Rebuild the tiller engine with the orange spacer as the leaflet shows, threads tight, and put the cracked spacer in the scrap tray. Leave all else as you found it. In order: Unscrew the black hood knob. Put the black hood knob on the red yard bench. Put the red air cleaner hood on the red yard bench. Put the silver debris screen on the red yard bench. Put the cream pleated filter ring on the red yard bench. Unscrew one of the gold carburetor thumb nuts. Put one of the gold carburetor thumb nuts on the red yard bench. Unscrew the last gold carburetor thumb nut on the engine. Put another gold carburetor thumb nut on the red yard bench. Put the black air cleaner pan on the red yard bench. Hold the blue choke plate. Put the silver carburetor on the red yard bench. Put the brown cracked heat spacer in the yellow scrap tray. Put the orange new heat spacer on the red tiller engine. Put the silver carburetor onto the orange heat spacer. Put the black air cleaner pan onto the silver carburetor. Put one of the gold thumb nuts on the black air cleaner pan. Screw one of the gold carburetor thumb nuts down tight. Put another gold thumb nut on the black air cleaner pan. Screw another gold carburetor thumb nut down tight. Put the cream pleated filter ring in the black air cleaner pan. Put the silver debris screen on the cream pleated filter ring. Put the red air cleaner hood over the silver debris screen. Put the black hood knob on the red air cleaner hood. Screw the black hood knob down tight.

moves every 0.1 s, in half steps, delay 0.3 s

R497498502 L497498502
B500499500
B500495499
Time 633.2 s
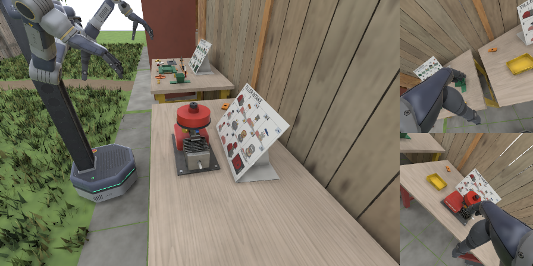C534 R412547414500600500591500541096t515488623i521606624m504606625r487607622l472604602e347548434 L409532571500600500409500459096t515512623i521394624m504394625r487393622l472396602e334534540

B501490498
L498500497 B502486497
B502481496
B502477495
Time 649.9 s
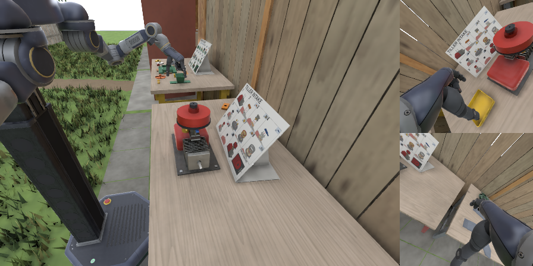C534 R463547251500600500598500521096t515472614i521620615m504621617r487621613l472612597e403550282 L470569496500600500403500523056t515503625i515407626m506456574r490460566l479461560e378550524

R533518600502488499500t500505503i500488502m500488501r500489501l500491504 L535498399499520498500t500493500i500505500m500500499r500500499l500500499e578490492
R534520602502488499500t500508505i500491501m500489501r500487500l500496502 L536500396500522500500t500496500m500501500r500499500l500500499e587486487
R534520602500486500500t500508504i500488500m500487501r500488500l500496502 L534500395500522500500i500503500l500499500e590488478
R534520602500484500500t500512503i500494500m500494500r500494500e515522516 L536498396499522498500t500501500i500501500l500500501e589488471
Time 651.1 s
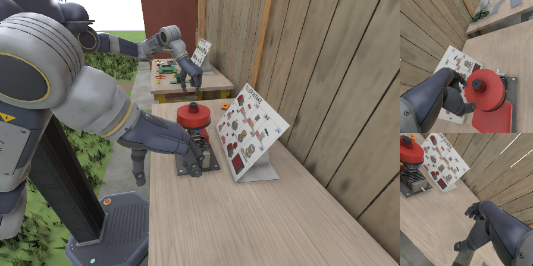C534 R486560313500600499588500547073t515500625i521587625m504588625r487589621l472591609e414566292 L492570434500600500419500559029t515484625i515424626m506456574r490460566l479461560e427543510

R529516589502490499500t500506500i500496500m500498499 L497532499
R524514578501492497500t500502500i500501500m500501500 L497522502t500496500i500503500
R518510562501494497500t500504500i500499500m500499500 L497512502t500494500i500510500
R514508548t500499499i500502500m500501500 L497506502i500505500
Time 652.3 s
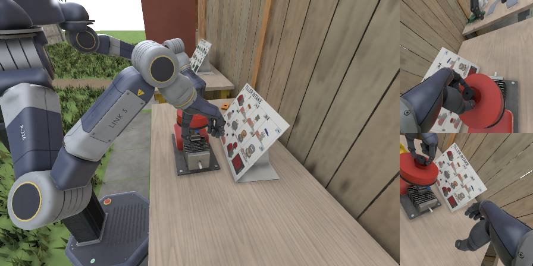C534 R501569352500600500580500560068t515505624i521588625m504588625r487589621l472591609e433568302 L494580427500600500421500561020t515478624i515431625m506456574r490460566l479461559e429548505

Lm500500497r500500497
Lm500500497r500500497l500500498
hold
R497498502 Lm500500497r500499497l500500498
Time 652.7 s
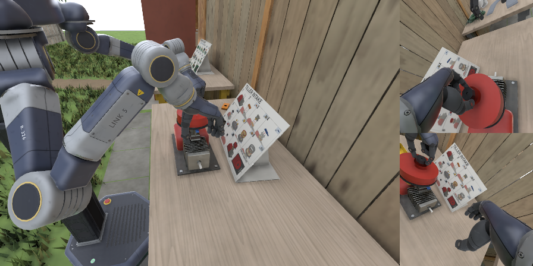C534 R500569352500600500580500560068t515505624i521588625m504588625r487589621l472591609e433568302 L494580427500600500421500561018t515477624i516432625m506456570r490460562l479461555e429548505

hold
Lt502483496m500500497l500499498
hold
R497498499 Lm500499498r500499499l500499499
L498498501500488500500
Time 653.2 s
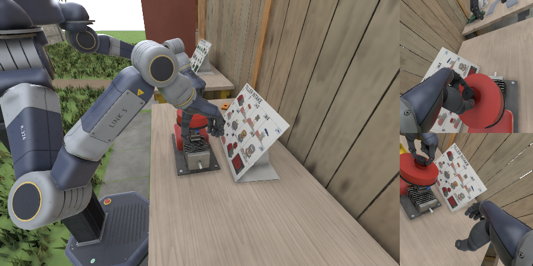C534 R500569352500600500580500560068t515505624i521588625m504588625r487589621l472591609e433568302 L494580427500600500421500561018t515477624i516432625m506456566r490460558l479461553e429548505

L498498501500466500500
L498498501500440500500r499499499l500499499
L498498501500416500500
L498498501500400500500
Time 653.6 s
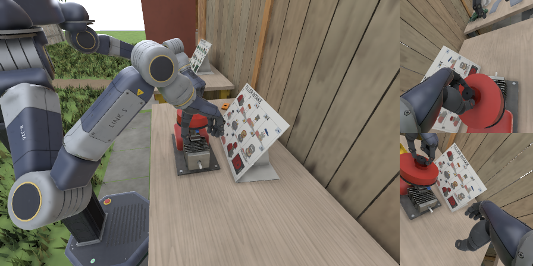C534 R500568352500600500580500560068t515505624i521588625m504588625r487589621l472591609e433568302 L494580427500600500417500556018t515477624i516432625m506455563r490459557l478459551e429548505

L498498501500390500500t502484496i502515496r500498500
L498498501500388500500
L498498501502396499500e552498407
Re500494496 L497498499501406502500e546478420
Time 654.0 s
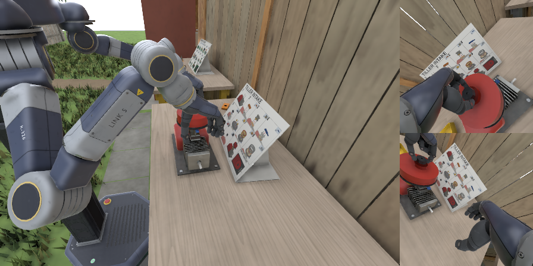C534 R500568352500600500580500560068t515505624i521588625m504588625r487589621l472591609e433568302 L494580427500600499400500493018t515477624i516432625m506455563r490458556l478458551e435549498

L496500498501410502500e552414440
L497500499501404502500e551362450
L497498502500402500500t502489498i501512497e539366439
L498498501498416501500t500497499i500503499e521410444
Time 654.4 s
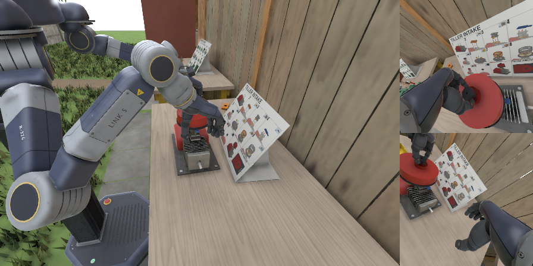C534 R500568352500600500580500560068t515505624i521588625m504588625r487589621l472591609e433567301 L494580427500600499433500426018t515476624i516431625m506455563r490457556l478458551e446548479

Re501500502 L498498501498450501500t500501500i500499500e508434461
L498496501498522501500t500502500i500498500e495416503
L497496502498586501500t501504500i501498500e483418544
L495498503501612502500t500505500i500497500
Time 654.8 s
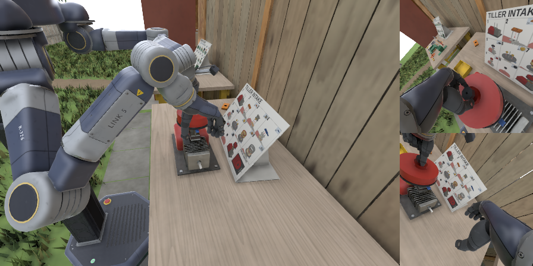C534 R500568352500600500580500560068t515505624i521588625m504588625r487589621l472591609e433567301 L494580427500600500491500400019t514476624i516430625m506455563r490457556l478458551e454523468

L495500503501618502500t500503500i500497500m500501504r500501502l500501501
L497500502498618501500m500502507r500502506l501502505
L498498501498616501500i499499500m500502507r500501503l500501504e449492602
L498496501499610498500i499499500m500500506r500503504l501501506e444492591
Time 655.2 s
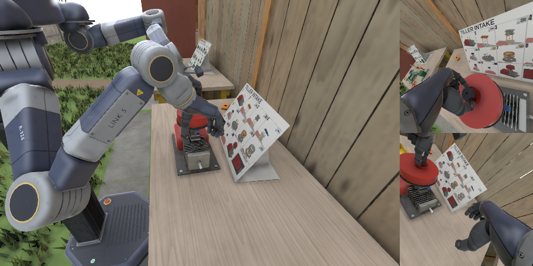C534 R500568352500600500580500560068t515505624i521588625m504588625r487589621l472591609e433567301 L494580427500600501434500425025t515481624i516427625m506455563r490457556l478458551e451508475

L498496501499604498500t500497500i499502500m500499505r500502506l501501505e444496579
L498498501497590499500t500495500i500505500r500501505e453492556
L498498501497574499500i500505500l500500502
L501496502497566499500t500496500i500505500
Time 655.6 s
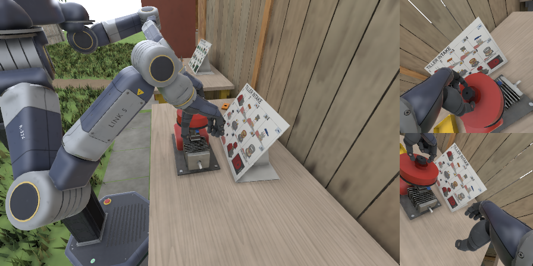C534 R500569352500600500580500560068t515505624i521588625m504588625r487589621l472591609e433567301 L494580428499600501400499501025t515481624i515425625m506457572r490460562l479461557e441506496

L501496502497550499500t501500500i500502499e485518521
L501498502499502498500t501496499i501507498m500500499r500500499l500500499
L498500501500458500500t501489497i502512497m500500497r500500497l501500497e515464471
L496498498500434500500t500484496i502515496
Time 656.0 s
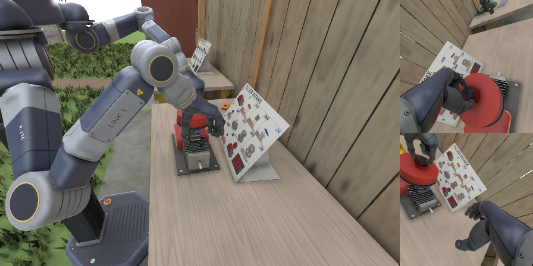C534 R500568352500600500580500560068t515505624i521588625m504588625r487589621l472591609e433567301 L494580427500600500415499553019t515476624i515430626m506456574r490460566l479461560e433506506

L497498499500424500500m500500497r500500497l501499497e532482453
L498498501499416498500t503485497i502516496m500500497r500500497
L498498501500400500500m500500497r500500497l500500498e551500424
L500498500500386500500m500500497r500500497l500500498
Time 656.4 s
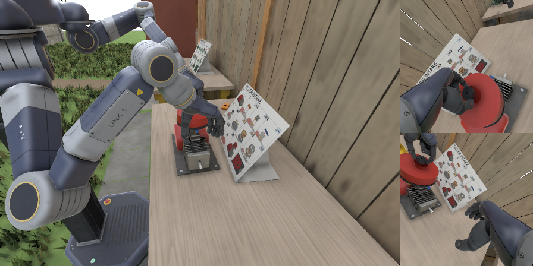C534 R500569352500600500580500560068t515505624i521588625m504588625r487589621l472591609e433567301 L494580427499600500403499524016t513475623i516432625m506456572r490460563l479461557e435501502

L500498500502382499500i501515496m500500497l500500498e555518398
L497498499503382501500t504484496i501514497m500500497r500499497l500499498
L497498499503382501500e536532408
L498498501500388500500m500500497l500499498
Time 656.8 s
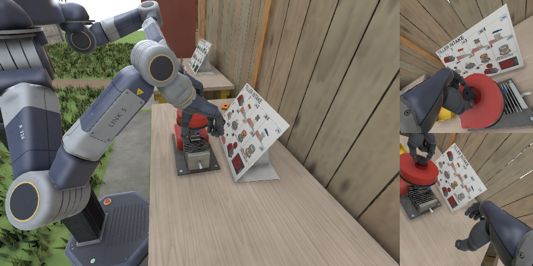C534 R500568352500600500580500560068t515505624i521588625m504588625r487589621l472591609e433567301 L494580428500600499414499449016t514476624i516433625m507456568r490460559l479460554e445501487

L498500501501410502500t504487497i501512497r500499499e514516436
L498500501501438502500t505489497i501510497m500499498l500499499
L497498499500470500500t504490498i501508498r499499499l500499499
Lt504491498r499499499e502502492
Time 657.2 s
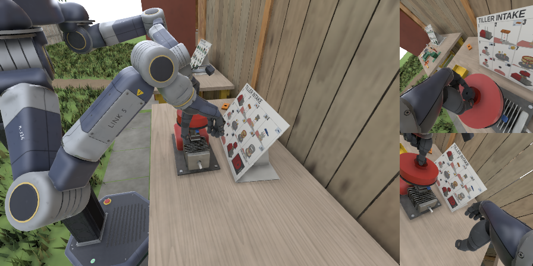C534 R500569352500600500580500560068t515505624i521588625m504588625r487589621l472591609e433567301 L494580428501600500481500402016t513475624i515432625m507456564r490459557l478459552e453508468

Lt504488498i502512497r500498499
Lt504485497i502515496
Lt502490498i501510498r500499500
L498500501500502500500t500498500i500502500r500501500
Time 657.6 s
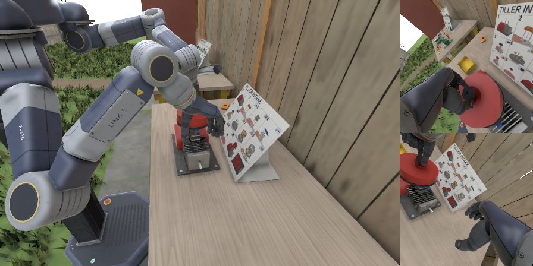C534 R500568352500600500580500560068t515505624i521588625m504588625r487589621l472591609e433567301 L494580427500600500501500400017t514475624i515431625m507455563r490458556l478458551e454508462

L498500501500516500500t500502500i500499500
L498498501500550500500t500503500i500498500e492478524
L497500502498578501500t500504500i500497500
L497498502500592500500t500504500i500497500e480466558
L497498502500596500500
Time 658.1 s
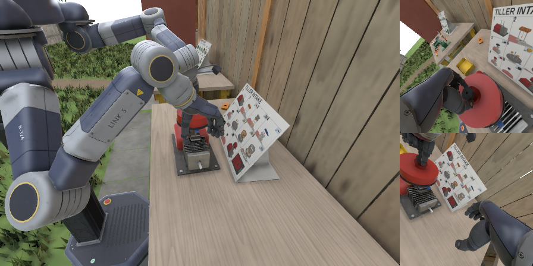C534 R500569352500600500580500560068t515505624i521588625m504588625r487589621l472591609e433567301 L494580427500600500490500400019t514476624i514429626m507455563r490458556l478458551e454508463

L497498502500598500500i501498500m500501504r500501502l500501503e470472572
L496500500500598500500t501501500m500501506r500502506
L497500502500598500500t501501500m500500506r500501505l501502506e458484579
L497498502498596501500m500500506l500501503
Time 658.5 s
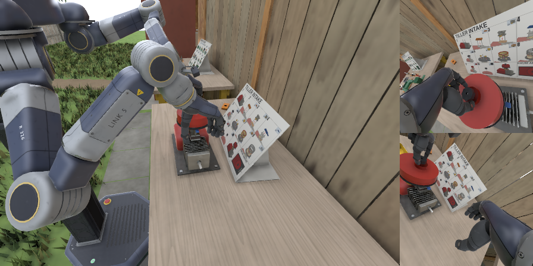C534 R500568352500600500580500560068t515505624i521588625m504588625r487589621l472591609e433567301 L494580427500600500428500431025t514480624i514426626m507455563r490458556l478458551e449501475

L497498502498594501500t500501500m500500505r500500502l500500503e454500572
L497500502497590499500t500495500i500505500m500501504r500500505l501501504e457496559
L499498503497576499500t500495500l501501503e467492538
L499498503499562498500i500506500
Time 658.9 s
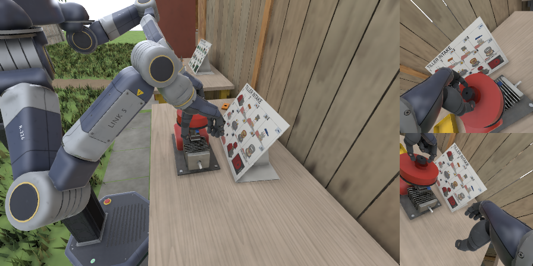C534 R500569352500600500580500560068t515505624i521588625m504588625r487589621l472591609e433567301 L494580427499600501400499498026t515481624i515425626m507456571r490459561l478460556e441497492

L500498500499556498500t500501500i500502499
L501498502497522499500t500494499i500508498m500500499r500500499l500500499
L499500503498474501500t501487498i501513497m500500497r500500497l500500497e507492488
L496500500501442502500t501484496i502516496l501500497e518494476
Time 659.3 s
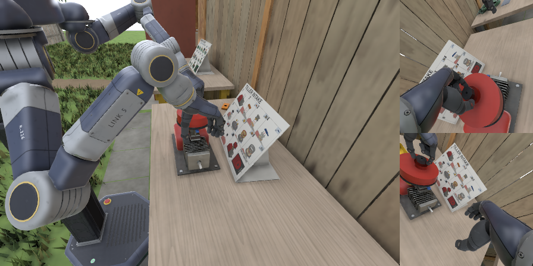C534 R500569352500600500580500560068t515505624i521588625m504588625r487589621l472591609e433567301 L494580427500600501414500551019t515477624i515429626m507457574r490459566l479461559e433496501

L497498499502426499500m500500497r500500497
L498498501499418498500t502485496i502517495m500500497r500500497l501499498e535498454
L498498501500406500500m500500497l500500498
L498500501500390500500m500500497r500500497l500500498e555506412
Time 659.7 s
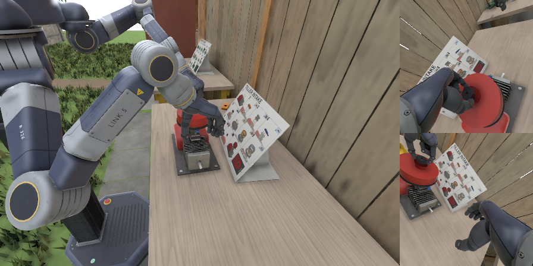C534 R500569352500600500580500560068t515505624i521588625m504588625r487589621l472591609e433567301 L494580427499600500405499531016t514475624i515431625m507457571r490460563l479461557e434497501

L498498501502382499500t502484496m500500497l500500498
L498498501503382501500m500500497r500500497l500499498e549524399
L498498501501382502500
L498498501500382500500t502486497i502514497m500499498l500499499e531538416
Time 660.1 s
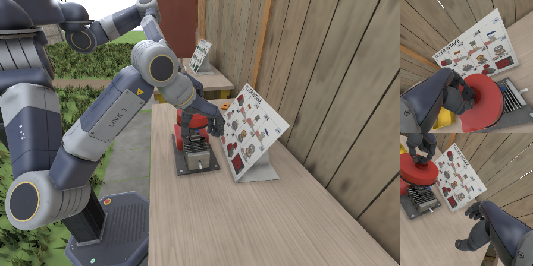C534 R500568352500600500580500560068t515505624i521588625m504588625r487589621l472591609e433567301 L494580427500600499410500457016t515475624i515432625m507457567r491460560l479461554e443497487

L496498500500402500500t501494499i501506499m500499500r500499500l501500500
L496498500501430502500t501501500i500499500m500500501r500500501l500501501
L496500500501498502500t501502500i500499500e502504492
L498500501500572500500t501503500i500498500e488472536
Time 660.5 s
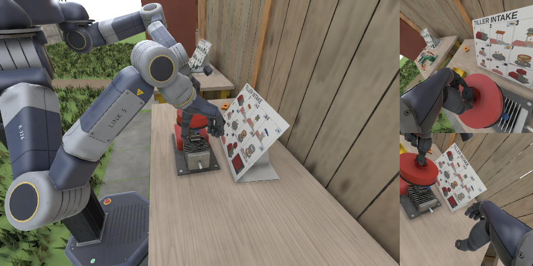C534 R500568352500600500580500560068t515505624i521588625m504588625r487589621l472591609e433567301 L494580427501600500475500403017t514475624i515432625m507456564r491460558l479459552e452504468

L497498502500610500500t500504500i500497500
L495498503500616500500e469464582
L496498500500616500500m500500501r500500501e461466587
L497500499500618500500t500501500i500499500m500500505r500500502l500500503e452474592
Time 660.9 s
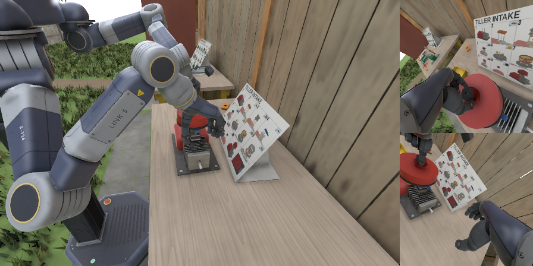C534 R500569352500600500580500560068t515505624i521588625m504588625r487589621l472591609e433567301 L495580427500600500459500409021t515478624i515429625m507456565r491460559l478461553e452504467

L498500501498614501500i500498500m500500506
L497498502498606501500m500500506r500500502e446496587
L497498502499592498500t501495500i501505500m499500504r499500506l501500504
L498498501499574498500i501505500e469494537
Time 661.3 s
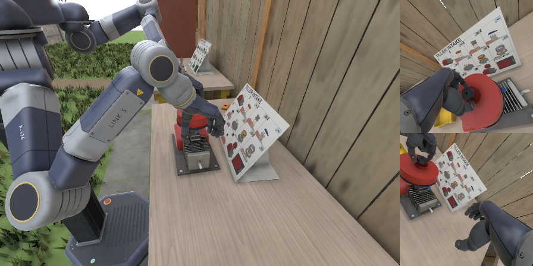C534 R500569352500600500580500560068t515505624i521588625m504588625r487589621l472591609e433567301 L494580427500600501403500475024t514481624i515426625m507457569r491460560l478461555e444497486

L499498503498562501500i500505500
L501498502498558501500t500501500i500501500
L500498500497532499500t500496499i500506499r500500499l500500499
L499498503499484498500t500489497i501512497m500500497r500500497l500500497
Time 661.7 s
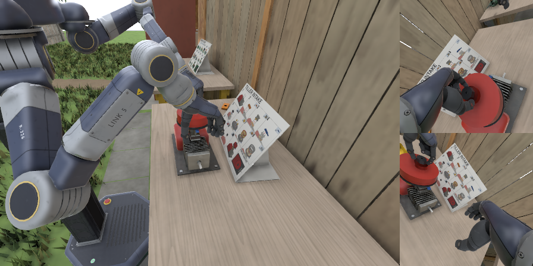C534 R500568352500600500580500560068t515505624i521588625m504588625r487589621l472591609e433567301 L494580427500600501408499539019t515477624i515429625m506457574r490460566l479461559e435496499

L497500502500448500500t500486497i501514497e514498484
L497500499500428500500t500493499i501508498m500500497r500500497l501500497e526538488
L498498501500420500500t502496500i501506499m500500497r500500497
L499498503500408500500t503493499i501507498m500500497l501499498
